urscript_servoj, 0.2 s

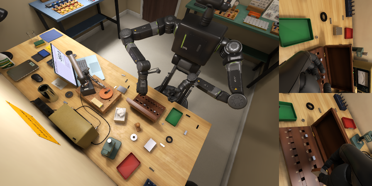R joints 75 43 -83 107 62 -64 28, 467 -120 893, -10 -12 -99, 78 61 -15, 0, tips 15 38 124, 16 57 125, 7 45 63, -11 43 56, -22 42 51. L joints 63 38 -110 133 -20 -81 -133, 393 35 922, 69 -72 2, -50 -46 73, 13, tips 17 -27 106, 18 -66 108, 6 -43 74, -10 -40 66, -21 -39 59. Torso joints 304. Base. Camera 926 139 1712, -45 -29 -84, -59 80 4
servoj([1.3030, 0.7569, -1.4468, 1.8752, 1.0844, -1.1251, 0.4904]) # right
rq_move(255) # right
set_thumb([0.015, 0.038, 0.124]) # right
set_index([0.016, 0.057, 0.125]) # right
set_middle([0.007, 0.045, 0.063]) # right
set_ring([-0.011, 0.043, 0.056]) # right
set_little([-0.022, 0.042, 0.051]) # right
servoj([1.0936, 0.6682, -1.9231, 2.3298, -0.3440, -1.4094, -2.3168]) # left
rq_move(221) # left
set_thumb([0.017, -0.027, 0.106]) # left
set_index([0.018, -0.066, 0.108]) # left
set_middle([0.006, -0.043, 0.074]) # left
set_ring([-0.010, -0.040, 0.066]) # left
set_little([-0.021, -0.039, 0.059]) # left
set_torso([0.304])
set_base([0.000, 0.000, 0.0000])

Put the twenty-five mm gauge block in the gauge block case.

servoj([1.3005, 0.7317, -1.4806, 1.8481, 0.9720, -1.1783, 0.6885]) # right
set_thumb([0.016, 0.047, 0.121]) # right
set_index([0.018, 0.047, 0.122]) # right
set_ring([-0.011, 0.043, 0.055]) # right
set_little([-0.021, 0.041, 0.052]) # right
servoj([1.0589, 0.6559, -1.8447, 2.3413, -0.2248, -1.4964, -2.2416]) # left
set_thumb([0.017, -0.026, 0.106]) # left
set_index([0.018, -0.066, 0.107]) # left
set_middle([0.007, -0.043, 0.074]) # left
set_ring([-0.010, -0.040, 0.065]) # left
set_little([-0.021, -0.040, 0.059]) # left
set_base([0.000, 0.000, -0.0004])
